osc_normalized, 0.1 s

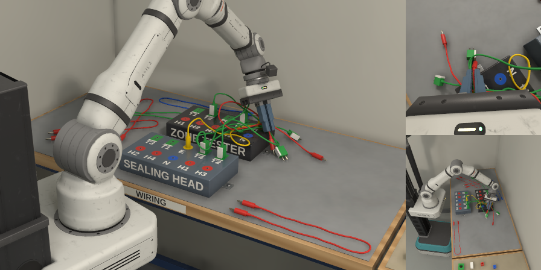R 639 -22 67, -11 -47 -88, -97 24 0, 5. Base. Camera -632 -1001 805, 65 63 -43, 70 -71 2

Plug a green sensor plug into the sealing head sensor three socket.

[0.000, 0.000, 0.000, 0.000, 0.000, 0.000, 0.53, 0.000, 0.000, 0.000]
